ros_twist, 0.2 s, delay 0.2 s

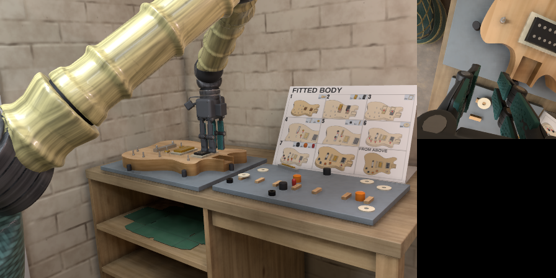R 757 -206 999, 1 1 -100, 99 -12 0, 32. Camera -277 -815 1257, 84 51 -20, 50 -86 -6

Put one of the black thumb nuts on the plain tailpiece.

twist: {linear: {x: -0.071, y: -0.113, z: -0.083}, angular: {x: -0.01, y: 0.01, z: 0.05}}
gripper: {position: 0.032}
